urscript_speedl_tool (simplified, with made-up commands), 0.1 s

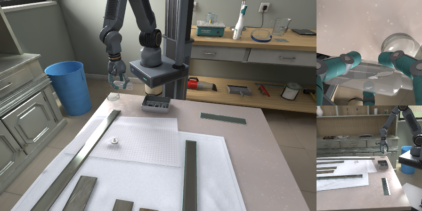R -205 457 804, 5 100 1, -90 4 44, 40, tips 0 -21 147, 18 12 147, -37 21 152. Camera 546, 0 59 81, 100 0 0

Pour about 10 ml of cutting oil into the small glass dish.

speedl(in_tool([0.000, 0.000, 0.000, 0.00, 0.00, 0.00]), a=5)
rq_move(209)
set_thumb([0.000, 0.000, 0.000])
set_index([0.000, 0.000, 0.000])
set_middle([0.000, 0.000, 0.000])
